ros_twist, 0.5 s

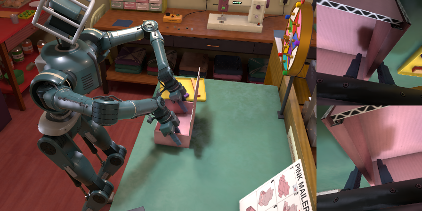R 555 -120 906, 50 -1 -86, 1 100 0, 36. L 555 125 903, 51 -1 -86, 2 100 0, 36. Base. Camera 658 -1124 1848, -15 78 -60, 98 19 -1

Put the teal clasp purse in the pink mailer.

right_twist: {linear: {x: -0.034, y: -0.017, z: 0.117}, angular: {x: 0.03, y: 0.04, z: -0.04}}
right_gripper: {position: 0.050}
left_twist: {linear: {x: -0.066, y: 0.073, z: 0.157}, angular: {x: 0.01, y: 0.27, z: 0.02}}
left_gripper: {position: 0.076}
cmd_vel: {linear: {x: 0.000, y: 0.000}, angular: {z: 0.000}}
